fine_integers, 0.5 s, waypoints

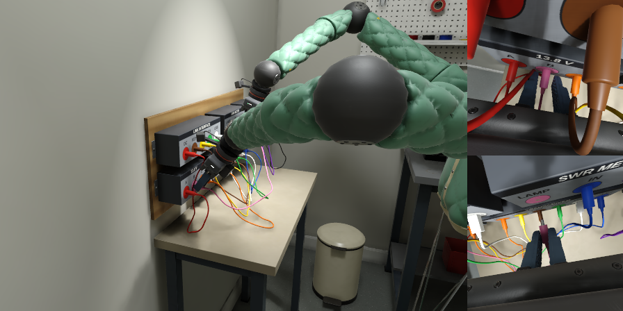R 818 0 1044, 38 1 -93, 0 -100 -1, 12. L 854 269 927, 59 0 -81, 0 -100 0, 23. Base. Camera 423 1116 1321, 34 -89 -30, -93 -36 1
81774,12,104375,-30776,-18,-6032,1181,85422,26910,92744,-29849,-37,-9777,2279,0,0,0

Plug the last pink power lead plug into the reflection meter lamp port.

84586,-103,104430,-30803,-163,-6012,0,85435,26927,92749,-29909,48,-9764,2279,-41,15,13
